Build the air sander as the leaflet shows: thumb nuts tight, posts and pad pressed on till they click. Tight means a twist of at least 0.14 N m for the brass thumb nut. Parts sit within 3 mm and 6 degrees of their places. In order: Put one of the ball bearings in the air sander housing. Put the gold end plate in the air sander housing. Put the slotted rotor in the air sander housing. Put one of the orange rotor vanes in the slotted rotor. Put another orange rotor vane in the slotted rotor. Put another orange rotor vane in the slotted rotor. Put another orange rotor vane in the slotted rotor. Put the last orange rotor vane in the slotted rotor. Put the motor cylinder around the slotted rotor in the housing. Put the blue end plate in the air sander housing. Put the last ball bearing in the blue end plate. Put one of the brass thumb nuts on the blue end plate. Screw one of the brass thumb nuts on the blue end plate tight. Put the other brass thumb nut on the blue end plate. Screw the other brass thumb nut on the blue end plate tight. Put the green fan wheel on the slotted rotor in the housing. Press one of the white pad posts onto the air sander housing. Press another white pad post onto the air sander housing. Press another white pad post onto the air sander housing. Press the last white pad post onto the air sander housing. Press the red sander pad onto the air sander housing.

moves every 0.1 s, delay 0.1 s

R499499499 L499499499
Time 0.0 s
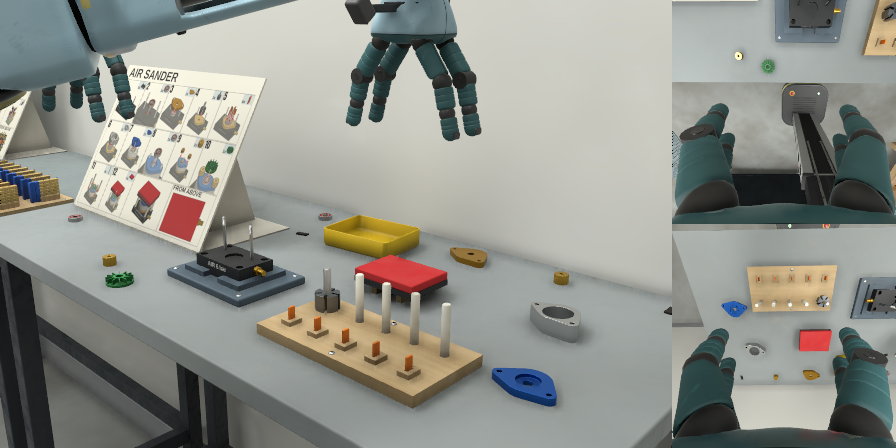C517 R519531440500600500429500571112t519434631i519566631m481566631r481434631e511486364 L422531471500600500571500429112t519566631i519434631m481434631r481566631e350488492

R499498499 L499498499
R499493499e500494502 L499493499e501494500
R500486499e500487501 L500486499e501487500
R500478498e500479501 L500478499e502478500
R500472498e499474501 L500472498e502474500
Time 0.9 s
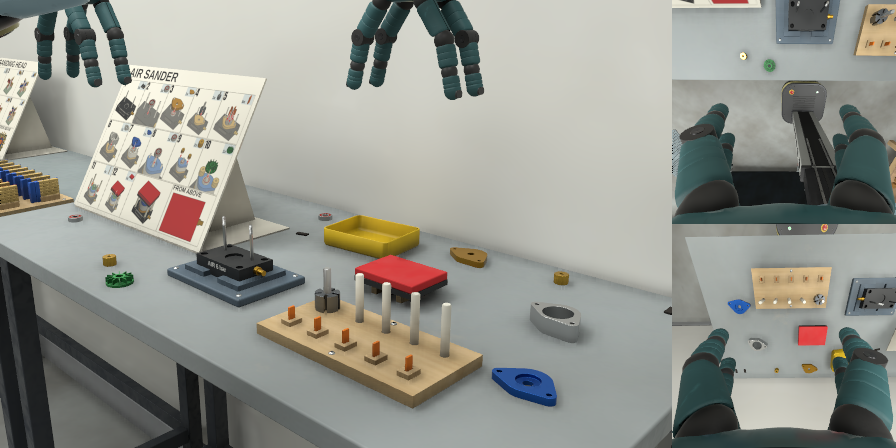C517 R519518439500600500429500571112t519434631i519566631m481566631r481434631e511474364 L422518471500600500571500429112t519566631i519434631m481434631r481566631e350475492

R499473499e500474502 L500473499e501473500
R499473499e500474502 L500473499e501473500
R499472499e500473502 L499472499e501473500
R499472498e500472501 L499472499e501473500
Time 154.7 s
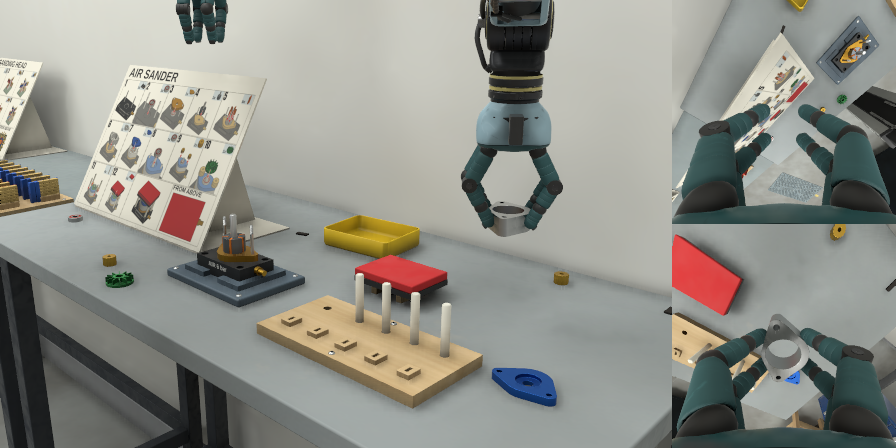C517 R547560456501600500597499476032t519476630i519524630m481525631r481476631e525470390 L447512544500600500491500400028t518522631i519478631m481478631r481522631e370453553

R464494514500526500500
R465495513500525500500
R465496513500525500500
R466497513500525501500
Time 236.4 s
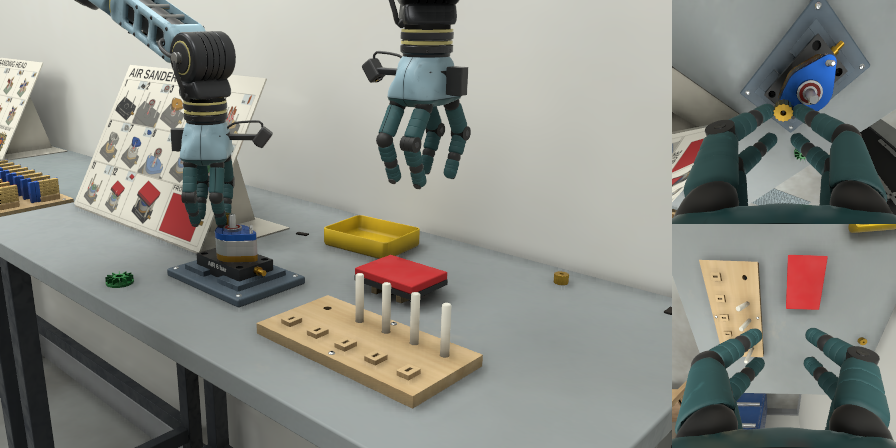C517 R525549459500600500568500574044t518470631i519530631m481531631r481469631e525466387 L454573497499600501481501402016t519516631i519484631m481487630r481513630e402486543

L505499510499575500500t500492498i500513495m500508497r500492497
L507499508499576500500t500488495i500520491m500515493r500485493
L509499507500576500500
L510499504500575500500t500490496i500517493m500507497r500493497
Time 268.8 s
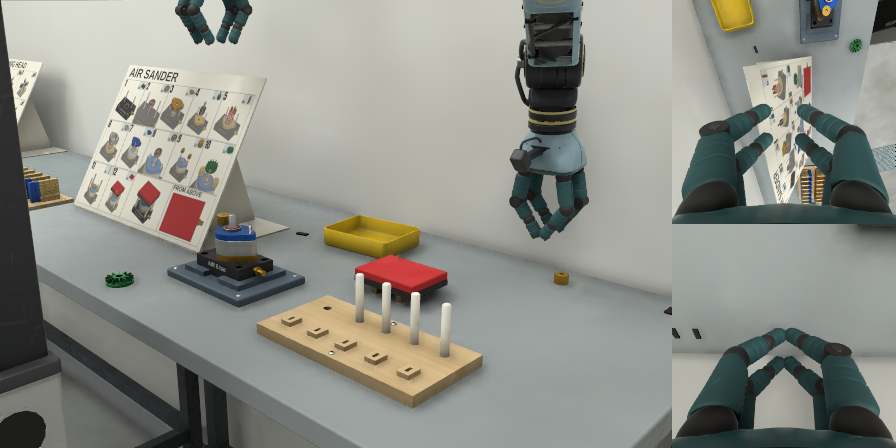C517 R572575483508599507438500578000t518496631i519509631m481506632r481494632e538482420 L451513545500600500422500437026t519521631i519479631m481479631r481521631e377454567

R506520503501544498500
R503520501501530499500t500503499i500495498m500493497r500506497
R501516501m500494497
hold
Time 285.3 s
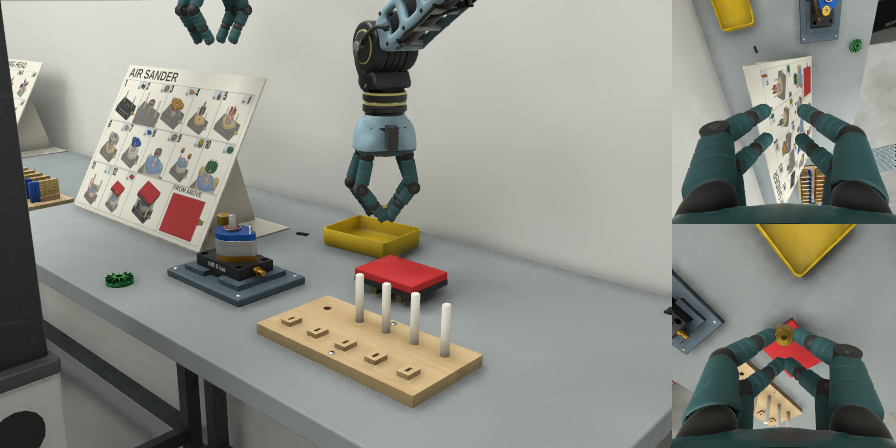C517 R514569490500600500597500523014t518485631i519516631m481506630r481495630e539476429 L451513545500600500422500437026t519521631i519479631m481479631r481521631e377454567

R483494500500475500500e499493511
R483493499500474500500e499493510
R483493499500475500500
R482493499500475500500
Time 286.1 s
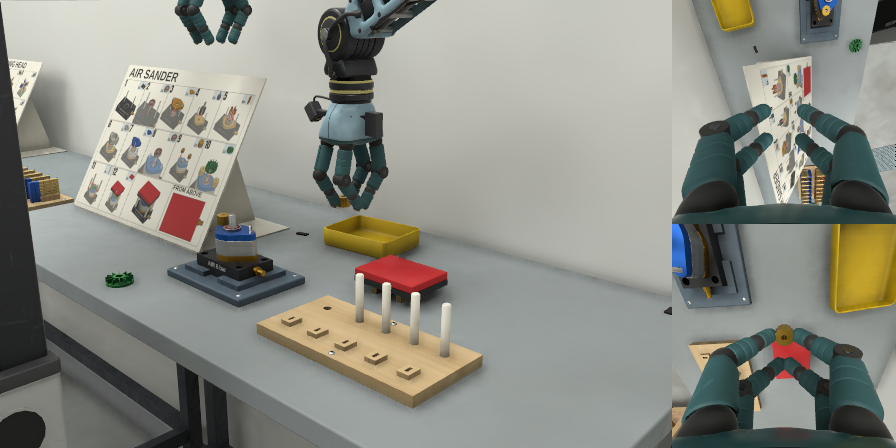C517 R503565490500600500569500572014t518485631i519516631m481506630r481495630e538472434 L451513545500600500422500437026t519521631i519479631m481479631r481521631e378454567

R482492499500475500500
R482491499500475500500
R482491498500475500500
R482491498500475500500
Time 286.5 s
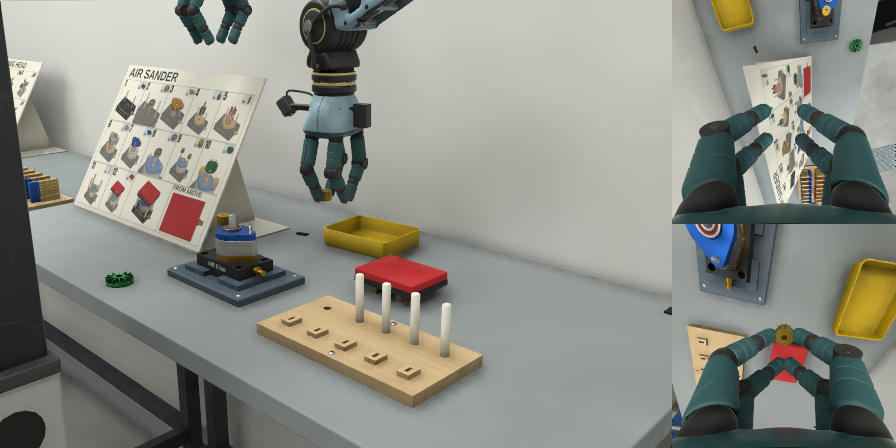C517 R497562490500600500546500589014t518485631i519516631m481506630r481495630e538471437 L451513545500600500422500437026t519521631i519479631m481479631r481521631e378454567

R480491498499475501500
R480491498499475501500
R479491498500475500500
R479492498500474500500
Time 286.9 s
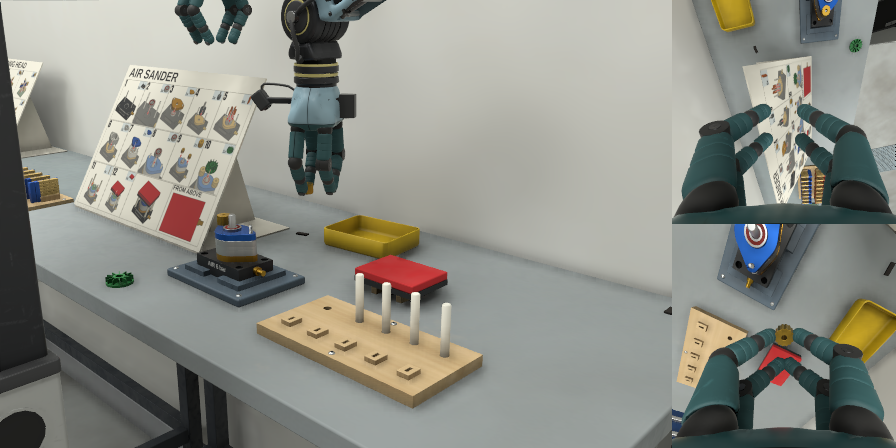C517 R491560490500600499519501598014t518485631i519516631m481506630r481495630e536469440 L451513545500600500422500437026t519521631i519479631m481479631r481521631e378454567

R477494498500474500500
R476495498500474501500
R475498498500475501500
R475502498500475500500
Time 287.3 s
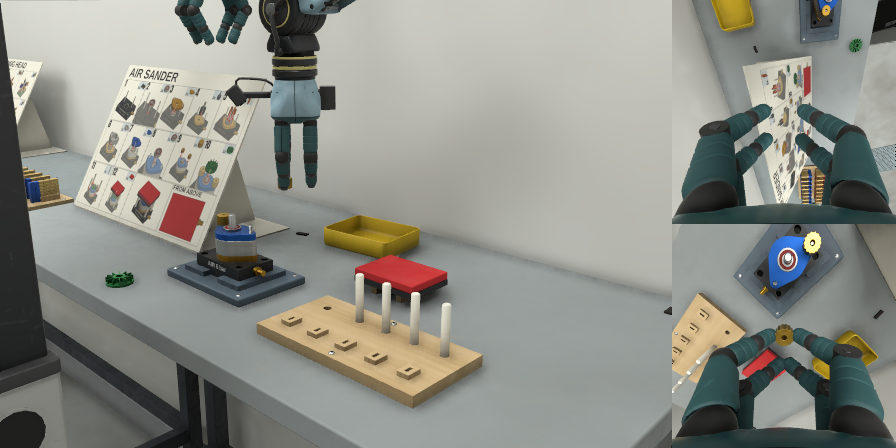C517 R484558489500600499489501599014t518485631i519516631m481506630r481495630e535468445 L451513545500600500422500437026t519521631i519479631m481479631r481521631e378454567

R476510498500475500500
R478517498500475500500
R484524498500477501500
R489527498500479501500
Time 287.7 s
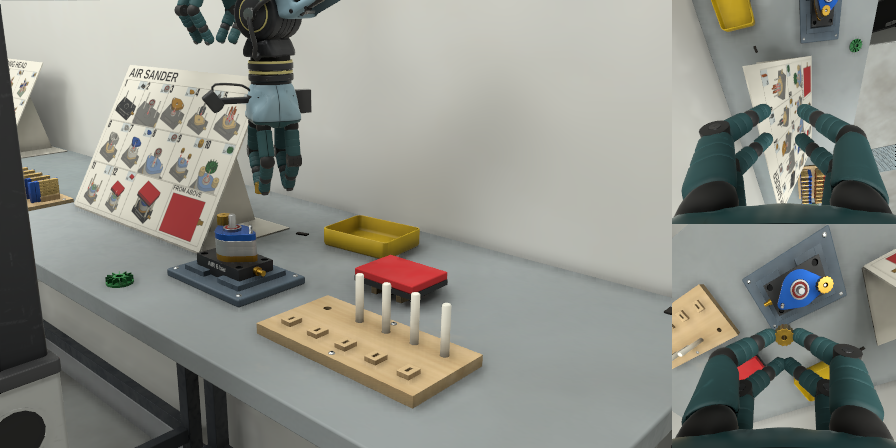C517 R476561489500600499462501592014t518485631i519516631m481506630r481495630e531471452 L451513545500600500422500437026t519521631i519479631m481479631r481521631e378454567

R495524498501486501500
R498519498501492500500
hold
hold
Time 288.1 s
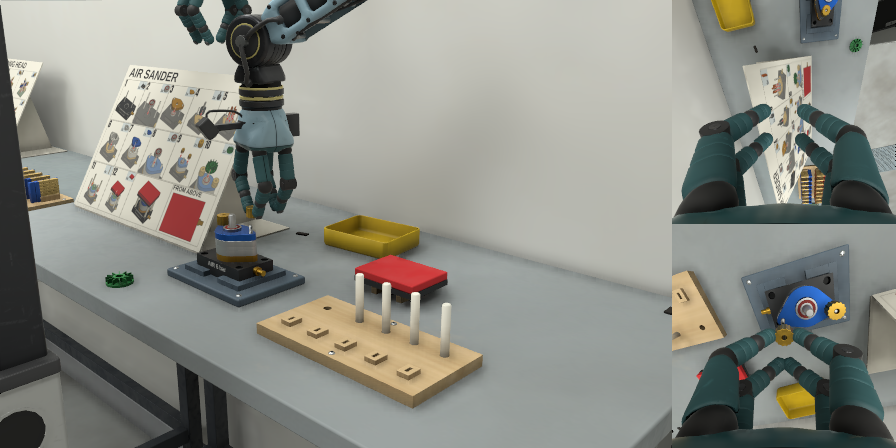C517 R474569489500600499448500585014t518485631i519516631m481506630r481495630e529474454 L451513545500600500422500437026t519521631i519479631m481479631r481521631e378454567

hold
R499500499
hold
hold
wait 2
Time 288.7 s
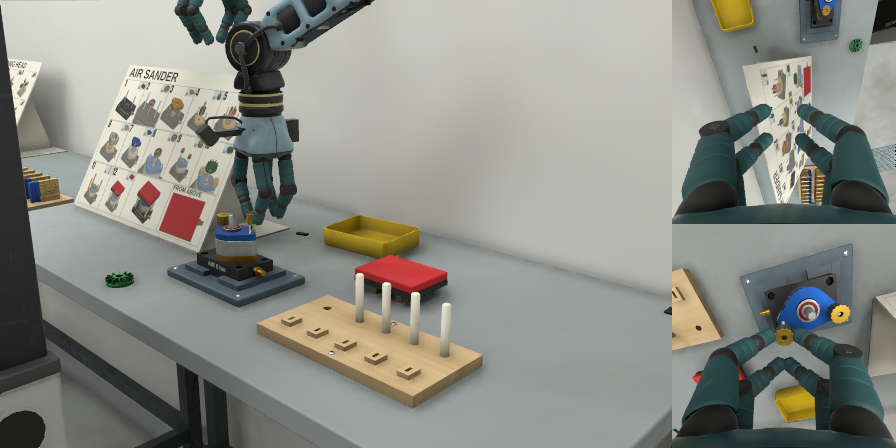C517 R474570489500600500448500585014t518485631i519516631m481506630r481495630e529474454 L451513545500600500422500437026t519521631i519479631m481479631r481521631e378454567

hold
hold
hold
R501500498
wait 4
R499500498
R497500496499500499500
R495500495
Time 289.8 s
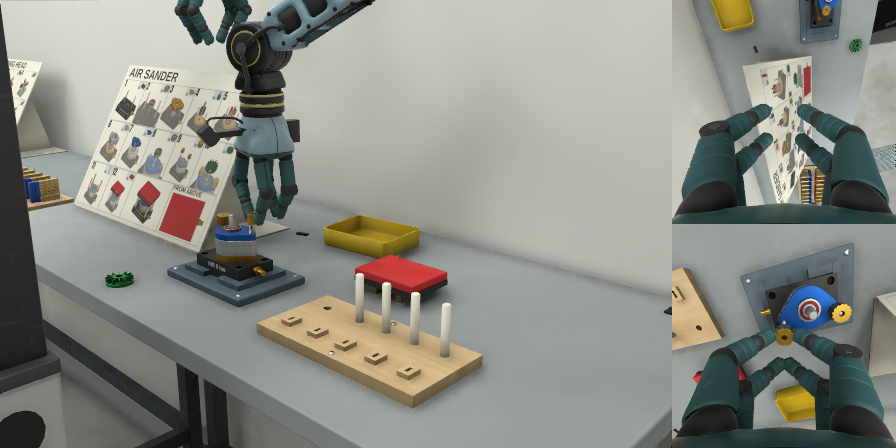C517 R474570489500600500448500585014t518485631i519516631m481506630r481495630e529475454 L451513545500600500422500437026t519521631i519479631m481479631r481521631e378454567

R495501495
R497502496
R499503498
R500505498
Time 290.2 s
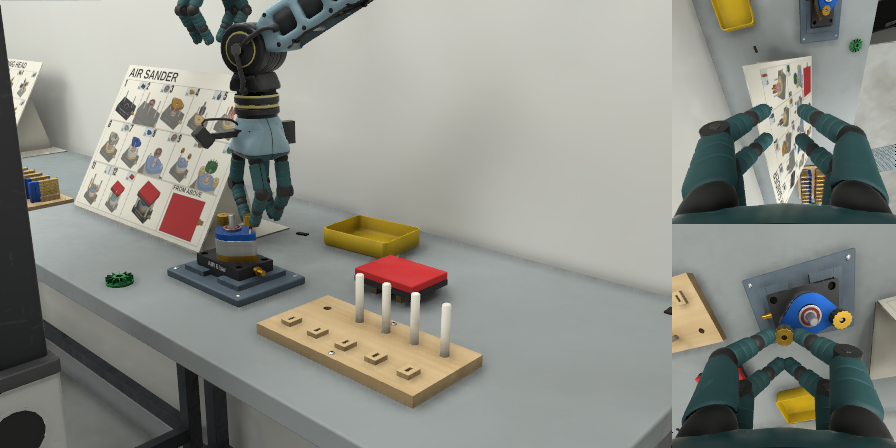C517 R473570488501600499448502585014t518485631i519516631m481506630r481495630e528475455 L451513545500600500422500437026t519521631i519479631m481479631r481521631e378454567

R500506499
R500505498
R500504498
hold
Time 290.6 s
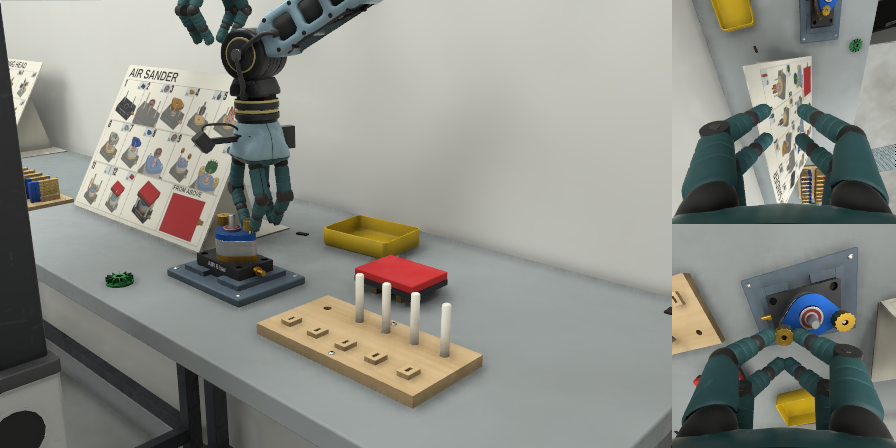C517 R473572488501600499448502585014t518485631i519516631m481506630r481495630e528476455 L451513545500600500422500437026t519521631i519479631m481479631r481521631e378454567

hold
R500499498
hold
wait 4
R502499495500524500500t500512496i500482493m500485492r500515492
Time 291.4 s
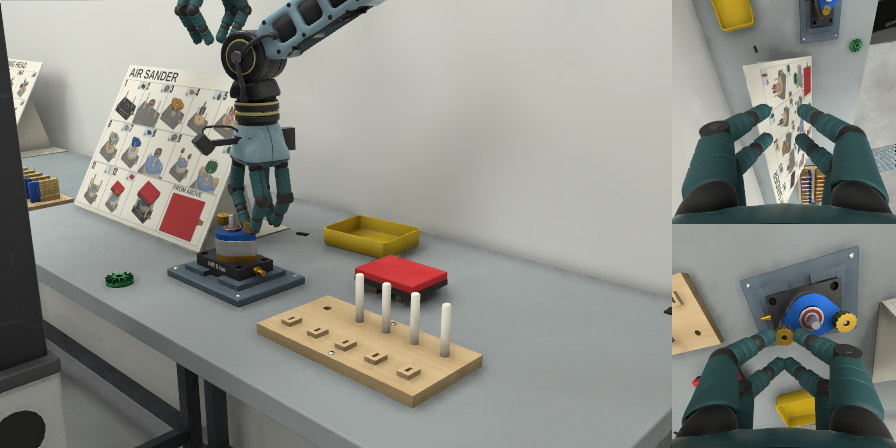C517 R473572488501600499448502585014t518485631i519516631m481506630r481495630e528476455 L451513545500600500422500437026t519521631i519479631m481479631r481521631e377454567

R503499491500548500500t500512495i500481492m500484491r500516491
R502499487500568500500t500513495r500517491
R500500486500574500500i500480491m500483491
R497500486500576500500
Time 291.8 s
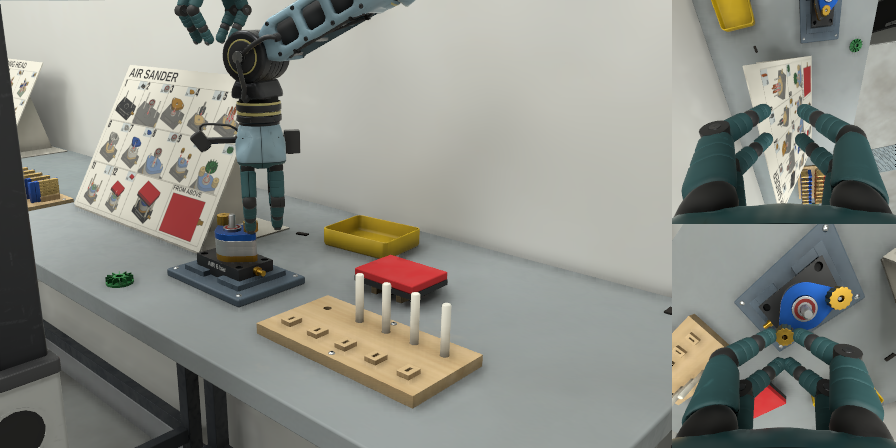C517 R474572485500600498507502600014t518486631i519516631m481506630r481495630e530481449 L451513545500600500422500437026t519521631i519479631m481479631r481521631e377454567

R495500487500577500500
R493500488500577500500
R491499490500577500500
R489499492500577500500
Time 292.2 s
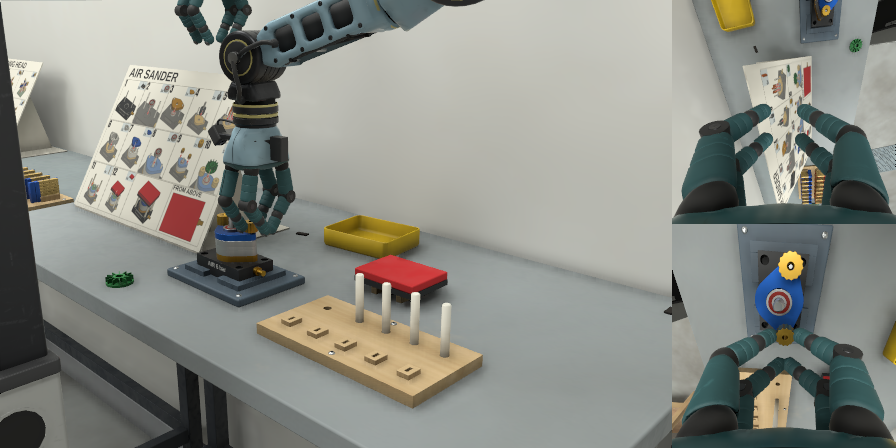C517 R472572482499600499580502560014t518486631i519516631m481506630r481495630e530489441 L451513545500600500422500437026t519521631i519479631m481479631r481521631e377454567

R489500494500572500500t500509497i500484494m500487494r500513494
R491500496500551500500t500503499i500495498m500496498r500504498
R496500497501522500500t500499500i500501500m500501500r500499500
R502500498501484500500t500497500i500503500m500503500r500497500
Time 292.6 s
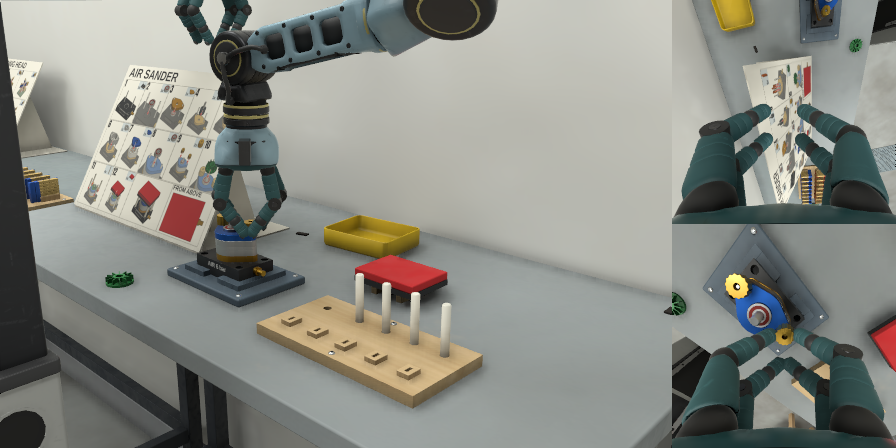C517 R469572481498600499600502500016t518485631i519517631m481507630r481494631e528496437 L451513545500600500422500437026t519521631i519479631m481479631r481521631e377454567

R507500499501454500500t500495500i500505500m500505500r500495500
R510499502500435500500t500493500i500507500m500511500r500488500
R510499505500427500500t500497500i500505500m500511501
R509499507500425500500i500499500
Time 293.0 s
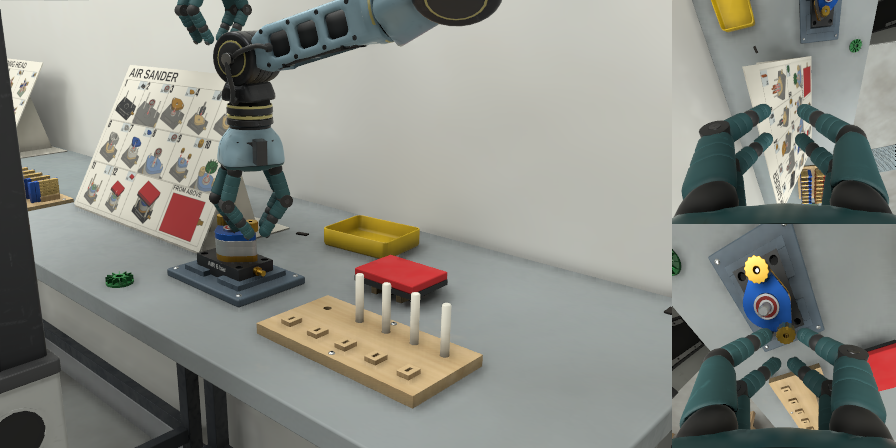C517 R472572481499600499583502556029t518479631i519524631m481515631r481485631e530490441 L451513545500600500422500437026t519521631i519479631m481479631r481521631e378454567

R508499509500424500500r500495500
R506499510500424500500
R503499510500425500500
R501499510500425500500m500501500
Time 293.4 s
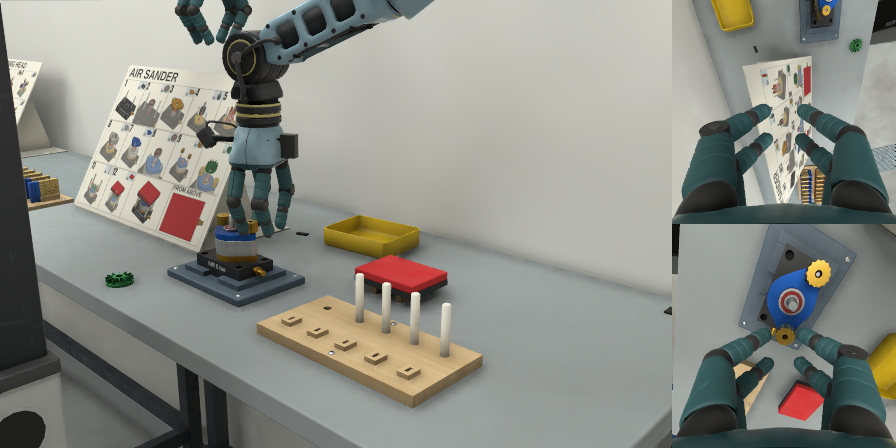C517 R474572485500600499512501599025t518480631i519521631m481519631r481480631e530482448 L451513545500600500422500437026t519521631i519479631m481479631r481521631e378454567

R499500510500429500500t500505500i500495500m500496500r500504500
R498500507500450500500
R499500503500478500500i500495500r500504500
R501499496500516500500i500497499m500497499
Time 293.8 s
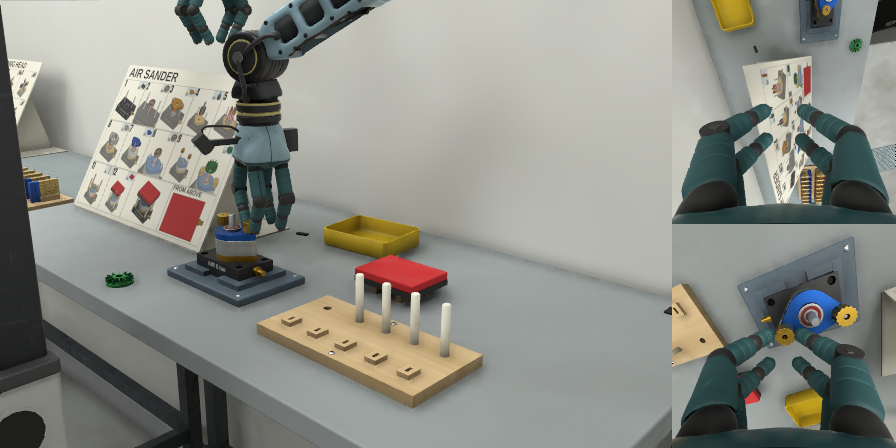C517 R473573488501600499452501588018t518484631i519518631m481516631r481483631e528476454 L451513545500600500422500437026t519521631i519479631m481479631r481521631e378454567

R502499491500546500500t500505497i500491496m500491496r500508497
R501500487500565500500t500510495i500484493m500484493r500514494
R499500486500573500500t500510495i500482492m500485493r500515493
R497500486500575500500t500511496i500481492m500488495r500512495
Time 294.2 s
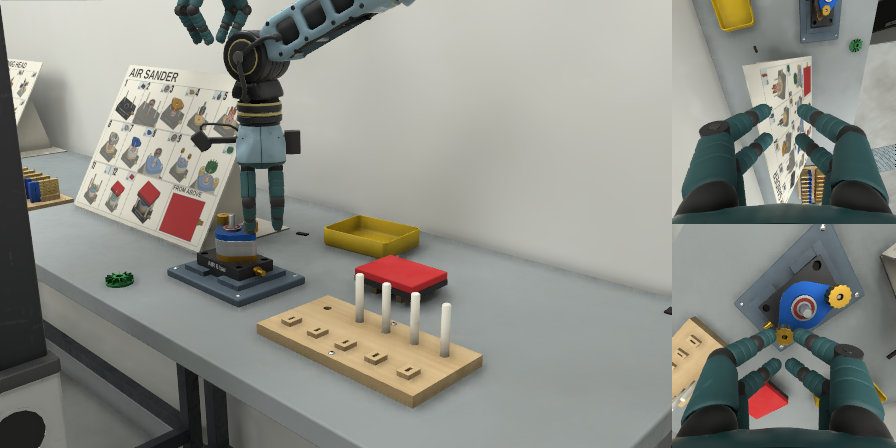C517 R474572485500600498509502600014t518486629i519516630m481505627r481493627e530481449 L451513545500600500422500437026t519521631i519479631m481479631r481521631e377454567

R495499487500576500500
R492499488500576500500
R490499490500576500500
R489500492500575500500
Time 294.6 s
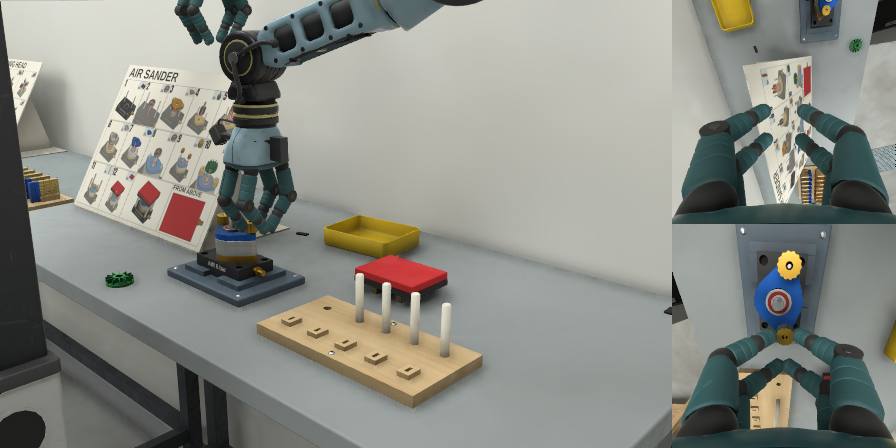C517 R472572482499600499581502559014t518486630i519516630m481505627r481493627e530489441 L451513545500600500422500437026t519521631i519479631m481479631r481521631e377454567

R489499495500571500500t500509497i500482493m500493497r500507497
R491499496500552500500i500483493m500494497r500506497
Rt500508497i500484494m500495498r500505498
Rt500508497i500486494m500496498r500504498
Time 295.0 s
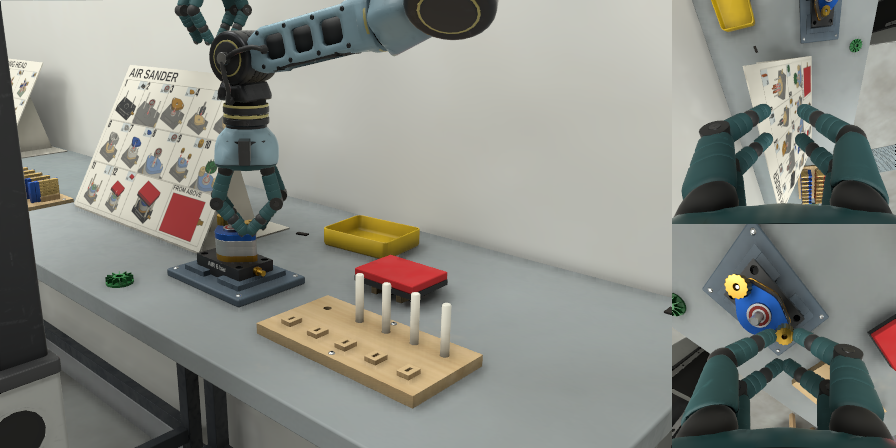C517 R469572481498600499600502498014t518486630i519516630m481505627r481493627e528496437 L451513545500600500422500437026t519521631i519479631m481479631r481521631e377454567

Rt500507498i500487495m500497499r500503499
Rm500498499r500502499
Rt500506498i500488496
R499500498t500503499i500494498m500499499r500501499
R500500499500497500500t500500499i500499500m500499500r500501500
R502500499500483500500t500498500i500502500m500502500r500498500
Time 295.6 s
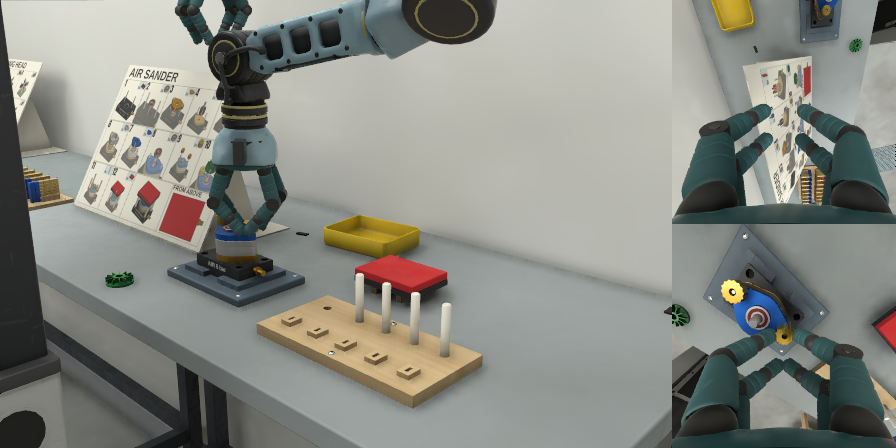C517 R469572481498600500600502495015t518485630i519517631m481506628r481492628e528496436 L451513545500600500422500437026t519521631i519479631m481479631r481521631e377454567

R506500499500461500500t500496500i500504500m500504500r500496500
R509500501500441500500
R510500504500430500500t500498500
R510499506500426500500i500499499m500506501r500496501
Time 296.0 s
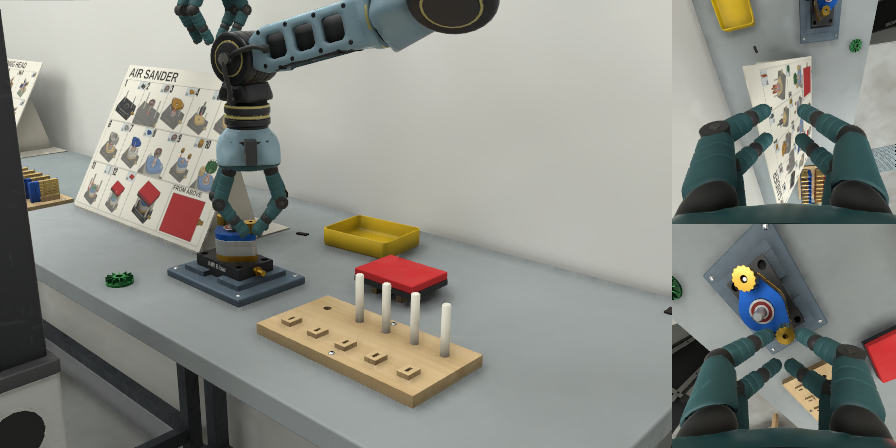C517 R471573481499600499593502538023t518481630i519520631m481509628r481489628e530491440 L451513545500600500422500437026t519521631i519479631m481479631r481521631e378454567

R509499507500425500500t500499500i500499500m500508502r500494502
R507499509500424500500t500499501m500508503r500493503
R505499510500424500500m500507502
R502499511500424500500
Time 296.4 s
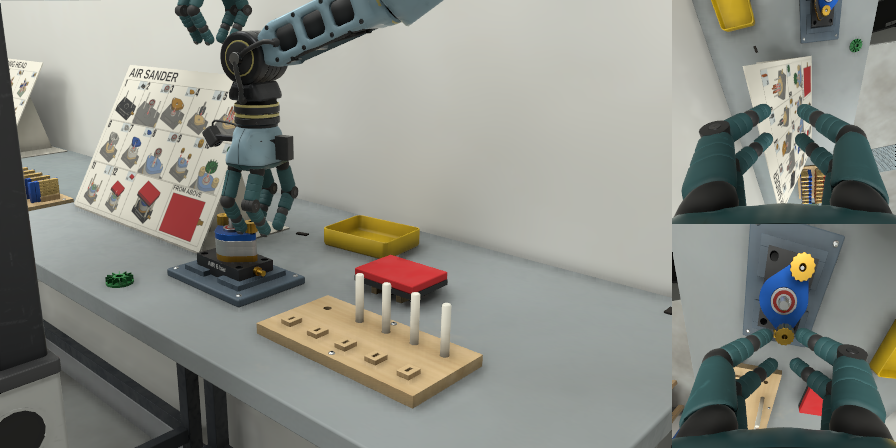C517 R474573484500600499533501594023t518480631i519520631m481516630r481483630e530482447 L451513545500600500422500437026t519521631i519479631m481479631r481521631e378454567

R499500511500425500500i500501500m500503501r500498501
R498500508500439500500t500502500i500499500m500500501r500501500
Rt500506498i500492498m500493498r500508498
R500499499500497500500t500504500i500496500m500496500r500504500
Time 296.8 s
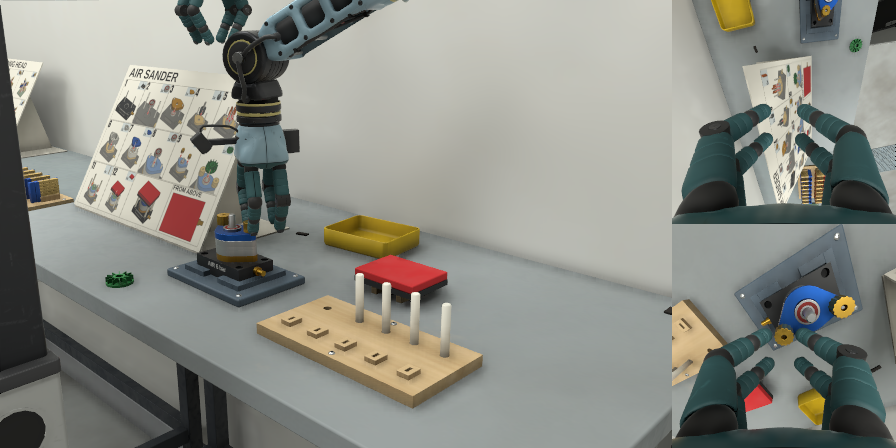C517 R473573488501600499457501590022t518481631i519519631m481519631r481481631e528476454 L451513545500600500422500437026t519521631i519479631m481479631r481521631e378454567

R502499493499532500500t500504499i500494499m500494499r500506499
R502499489500557500500t500508497i500489496m500490496r500510496
R501500487500570500500t500512495i500482492m500484493r500516493
R498500487500574500500m500487494
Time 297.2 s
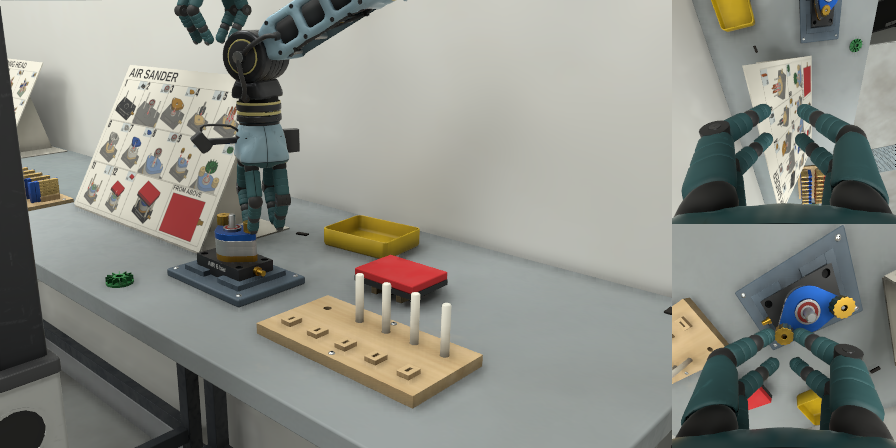C517 R474572486500600498488502599015t518485630i519516631m481510628r481491629e530480450 L451513545500600500422500437026t519521631i519479631m481479631r481521631e377454567

R495500487500575500500t500512496i500481492m500490496r500510496
R493500488500576500500m500492497
R491499490500576500500
R489499492500576500500t500510496i500483493m500493497r500507497
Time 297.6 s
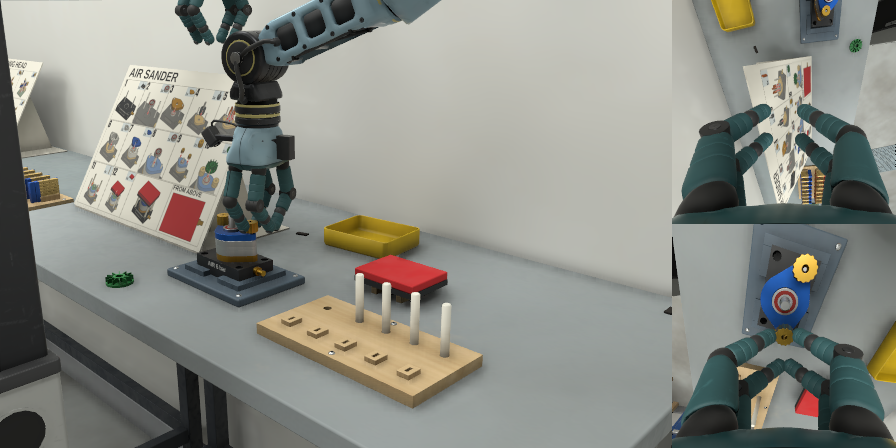C517 R473573483499600498566502575014t518486630i519516630m481506627r481495627e530488442 L451513545500600500422500437026t519521631i519479631m481479631r481521631e377454567

R488500494500575500500t500508497i500485494m500496498r500504498
R490500496500562500500t500504499i500493498m500498499r500502499
Rt501500500i500499500m500499500r500501500
R499500499501502500500t500498500i500502500m500502500r500498500
